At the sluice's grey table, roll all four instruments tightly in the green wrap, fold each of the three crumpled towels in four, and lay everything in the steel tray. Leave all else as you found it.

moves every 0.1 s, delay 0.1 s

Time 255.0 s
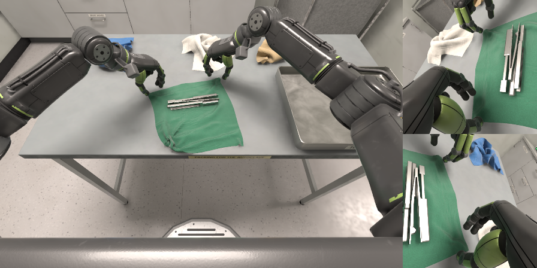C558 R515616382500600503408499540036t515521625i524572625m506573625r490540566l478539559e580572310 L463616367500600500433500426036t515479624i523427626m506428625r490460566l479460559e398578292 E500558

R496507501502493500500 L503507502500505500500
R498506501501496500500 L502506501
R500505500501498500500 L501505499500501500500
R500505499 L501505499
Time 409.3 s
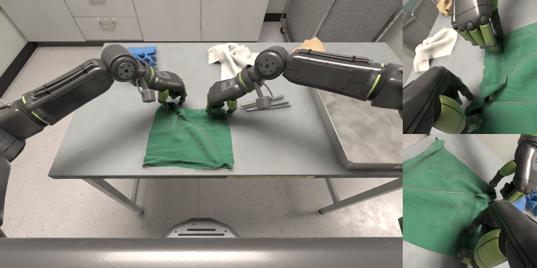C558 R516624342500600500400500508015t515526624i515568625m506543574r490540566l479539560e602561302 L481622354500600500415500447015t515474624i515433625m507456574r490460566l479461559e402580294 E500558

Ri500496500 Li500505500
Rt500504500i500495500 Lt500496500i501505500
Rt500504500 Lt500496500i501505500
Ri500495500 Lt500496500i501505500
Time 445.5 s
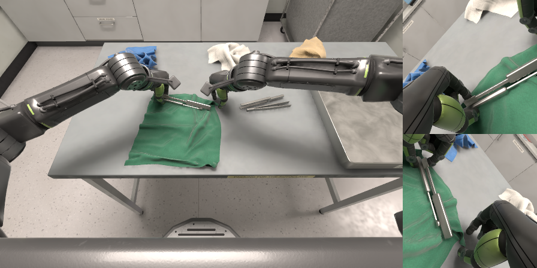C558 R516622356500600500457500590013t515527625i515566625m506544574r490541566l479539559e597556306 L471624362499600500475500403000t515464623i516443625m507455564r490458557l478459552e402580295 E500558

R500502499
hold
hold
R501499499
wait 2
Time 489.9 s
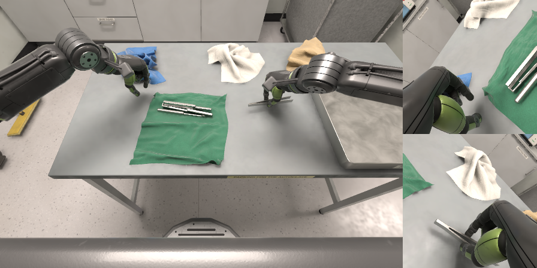C558 R555619353500600500479500598002t515535624i516560625m506545563r490542556l478542551e621552285 L454613363499600500450500413013t515473624i515433626m506457574r490459566l478461560e390571287 E500558

R495498499 L499499499
R489496499500502500500 L498499499
R479494498500504500500 L497499500
R470491497500505500500e482498521 L495500500
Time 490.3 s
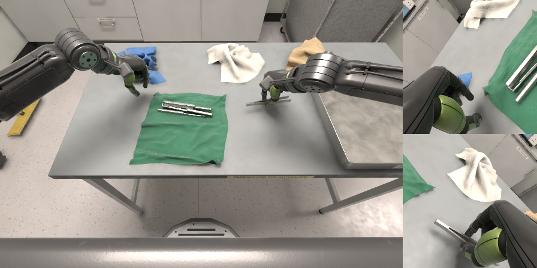C558 R553618353499600500480500598002t515535624i516560625m506545563r490542556l478542551e620552286 L454613363499600500450500413013t515473624i515433626m506457574r490459566l478461560e390571287 E500558

R462489497500507500500e475496527 L493500500500501499500
R458489497500508499500e470496530 L493500500
R455491497500508499500e464499531 L493500499500501500500
R454493497500508500500e462502529 L493499499
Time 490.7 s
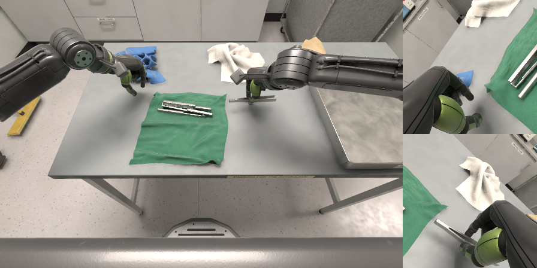C558 R538614353500600500490500600002t515535624i516560625m506545563r490542556l478542551e610550297 L452613363500600500450500414013t515473624i515433626m506457574r490459566l478461560e389571286 E500558

R454497497500508500500e457501528 L493499500
R454500497500508500500e455504525 L494500500500501500500
R454501497500508500500e452506522 L494500500
R454502496500508500500e452506518 L493499500
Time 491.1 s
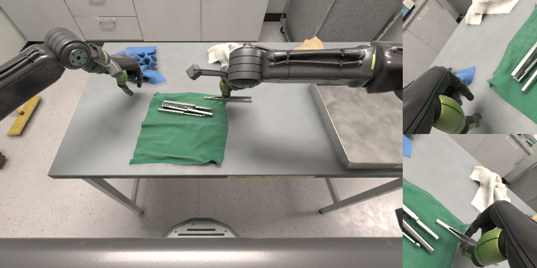C558 R518613352500600500502500600002t515535624i516560625m506545563r490542556l478542551e592551309 L449613363500600500449500414013t515473624i515433626m506457574r490459566l478461560e388570285 E500558

R455503496500508500500e449504515 L493500499
R456501497501508501500 L494499499500501500500
R461502497501508500500 L495500499
R467500498500506500500 L496498500
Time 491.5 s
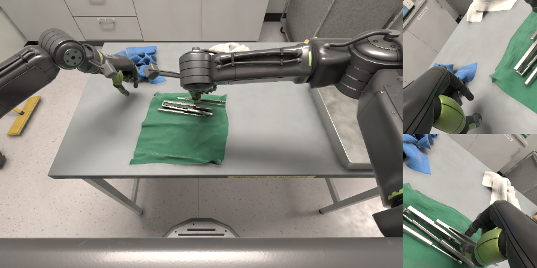C558 R498614350500600500515500599002t515535624i516560625m506545563r490542556l478542551e570553316 L446614364500600500448500415013t515473624i515433626m506457574r490459566l478461560e387570283 E500558

R477501498500504500500 L498499500
R487500498500503501500
R495499499
L501499499
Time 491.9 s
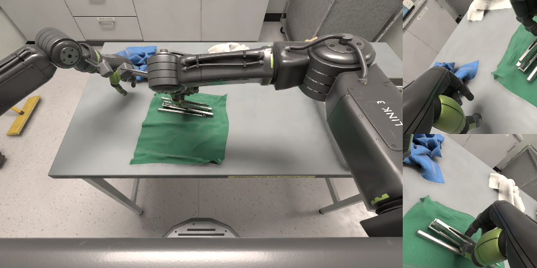C558 R487615350500600500522500598002t515535624i516560625m506545563r490542556l478542551e558555317 L444613364500600500448500415013t515473624i515433626m506457574r490459566l478461560e387570283 E500558

hold
hold
hold
hold
R502499499
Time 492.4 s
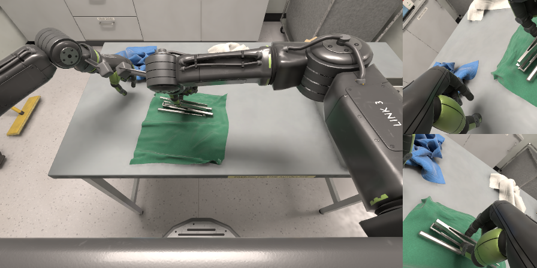C558 R486615350500600500522500598002t515535624i516560625m506545563r490542556l478542551e558556317 L444614364500600500448500415013t515473624i515433626m506457574r490459566l478461560e387570283 E500558

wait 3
R501499499
R501500499
R501502499
R501503499
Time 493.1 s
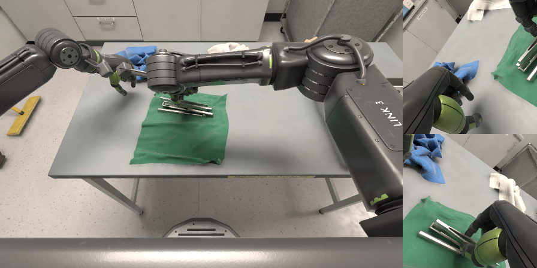C558 R487615350500600500522500598002t515535624i516560625m506545563r490542556l478542551e558556317 L444614364500600500448500415013t515473624i515433626m506457574r490459566l478461560e387570283 E500558

R501504499
R501504499
R501504499500501500500
R501504498
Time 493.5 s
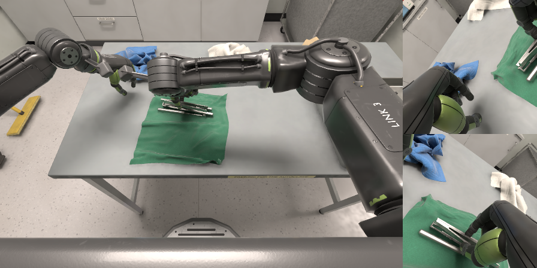C558 R487617350500600500522500598002t515535624i516560625m506545563r490542556l478542551e558557317 L444614364500600500448500415013t515473624i515433626m506457574r490459566l478461560e387570283 E500558

hold
R501501499
hold
hold
